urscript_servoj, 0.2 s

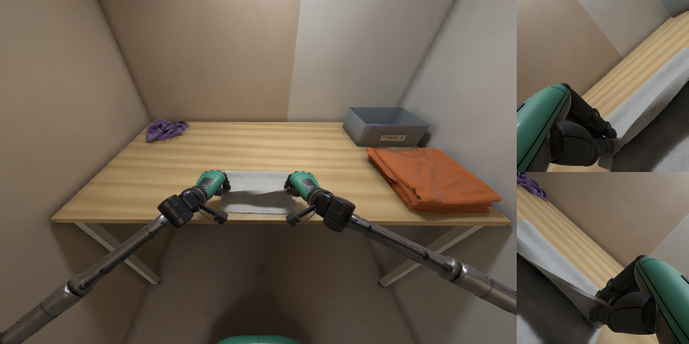R joints 36 51 -55 115 -5 -38 63, 551 -106 60, 51 17 -84, 79 29 54, 0, tips 17 42 126, 22 55 127, 2 48 124, -13 47 121, -28 49 109. L joints 22 41 -36 114 4 -36 41, 557 114 60, 51 -17 -84, -79 29 -54, 0, tips 13 -40 125, 22 -50 126, 3 -51 128, -13 -47 122, -28 -49 109. Torso joints 245. Base. Head 0 35. Camera 142 0 504, 75 0 -66, 0 -100 0
servoj([0.6267, 0.8835, -0.9591, 2.0068, -0.0903, -0.6624, 1.0953]) # right
rq_move(255) # right
set_thumb([0.017, 0.042, 0.126]) # right
set_index([0.022, 0.055, 0.127]) # right
set_middle([0.002, 0.048, 0.124]) # right
set_ring([-0.013, 0.047, 0.121]) # right
set_little([-0.028, 0.049, 0.109]) # right
servoj([0.3803, 0.7228, -0.6345, 1.9877, 0.0614, -0.6321, 0.7095]) # left
rq_move(255) # left
set_thumb([0.013, -0.040, 0.125]) # left
set_index([0.022, -0.050, 0.126]) # left
set_middle([0.003, -0.051, 0.128]) # left
set_ring([-0.013, -0.047, 0.122]) # left
set_little([-0.028, -0.049, 0.109]) # left
set_torso([0.245])
set_base([0.000, 0.000, 0.0000])
set_head([0.0012, 0.6021])

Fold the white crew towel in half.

servoj([0.5552, 0.8922, -0.9377, 2.0318, -0.1693, -0.6510, 1.1398]) # right
set_thumb([0.022, 0.088, 0.097]) # right
set_index([0.018, 0.025, 0.112]) # right
set_middle([0.005, 0.038, 0.118]) # right
servoj([0.3109, 0.7241, -0.6141, 2.0133, 0.0036, -0.6074, 0.7311]) # left
set_thumb([0.022, -0.086, 0.097]) # left
set_index([0.017, -0.024, 0.112]) # left
set_middle([0.006, -0.035, 0.118]) # left
set_ring([-0.013, -0.048, 0.122]) # left
set_base([0.000, 0.000, -0.0001])
